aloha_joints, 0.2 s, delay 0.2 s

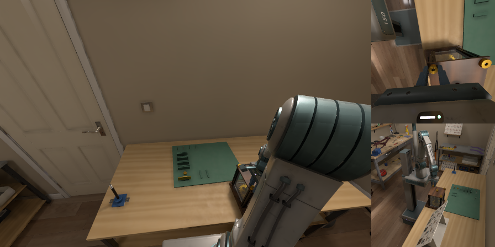R joints 30 8 -11 135 2 38 48, 311 -213 224, 0 0 -100, 100 -1 0, 23. Torso joints 600. Base. Camera 12 142 811, 83 -7 -55, -9 -100 0
[0.521, 0.135, -0.194, 2.356, 0.038, 0.657, 0.840, 0.21, 0.600, 0.000, 0.000, 0.000]

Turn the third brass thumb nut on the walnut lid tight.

[0.471, 0.136, -0.248, 2.356, 0.053, 0.658, 1.239, 0.11, 0.600, 0.000, 0.000, 0.000]
